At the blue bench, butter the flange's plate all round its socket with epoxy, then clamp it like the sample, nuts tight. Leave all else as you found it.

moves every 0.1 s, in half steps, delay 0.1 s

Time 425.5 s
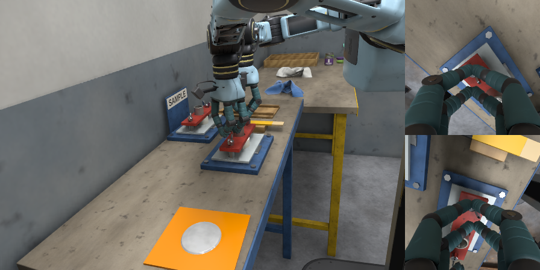C521 R522568459500600500599500515000t519492630i519505630m481508630r481495630e555520527 L509568425500600500434500575000t519505629i519495629m481495629r481504630e521487354

R502500500500352500500 L504500500498350500500t500493496i500513492m500513492r500486491e500486510
R502500500500350500500 L502500500498350500500t500500499i500503498m500503498r500496497
R502498500500350500500 L502500500500350500500t500503501i500498500m500498500r500501500e503480512
R502498502498352500500 L502498500500352500500i500498500r500501500
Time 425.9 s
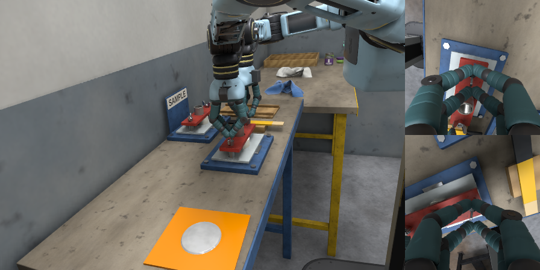C521 R522568459500600500550500587000t519492630i519505630m481508630r481495630e555518527 L509568425500600500400500495000t519507629i519494629m481493629r481506630e521484356

R502500502498352500500 L504500500500352500500
R502506500498352500500 L502504502500352500500t500495497i500507496m500508495r500492495
R502514500500382502500 L502514502500382500500t500484491i500522486m500523485r500477485e499490514
R502524500500430502500 L502524500500430500500t500477485i500532475m500533474r500467473
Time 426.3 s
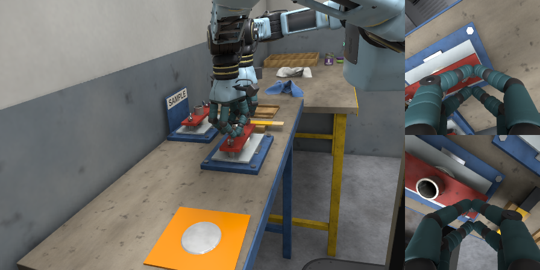C521 R522569459500600500468500595000t519492630i519505630m481508630r481495630e555517528 L509569425500600500438500422000t519506628i519495628m481494628r481505628e522482357

R502526502500502500500 L502526500500504500500t500484490i500524483m500524483r500476482e490524502
R502518502500572500500 L502518500500572500500t500491495i500515491m500515491r500485490e490536492
R502508500500620500500 L502510500500620500500t500498499i500505497m500506497r500494496
R502502500500642500500 L502502500500642500500t500504502i500496502m500496502r500504502
